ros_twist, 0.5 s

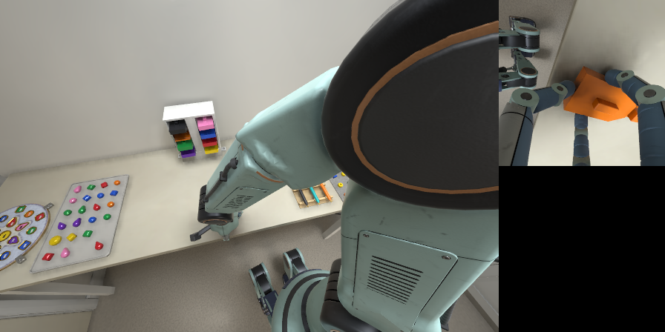R 265 182 23, 17 -4 -99, 95 -26 17, 47, tips 0 -18 147, 34 19 151, -34 18 151. Base. Camera 49 183 612, 57 -22 -79, -37 -93 0

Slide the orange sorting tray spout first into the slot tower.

twist: {linear: {x: 0.033, y: 0.019, z: 0.100}, angular: {x: -0.03, y: -0.08, z: 0.02}}
gripper: {position: 0.032}
thumb: {thumb_x: 0.000, thumb_y: 0.000, thumb_z: 0.000}
index: {index_x: 0.000, index_y: 0.000, index_z: 0.000}
middle: {middle_x: 0.000, middle_y: 0.000, middle_z: 0.000}
cmd_vel: {linear: {x: 0.000, y: 0.000}, angular: {z: 0.000}}
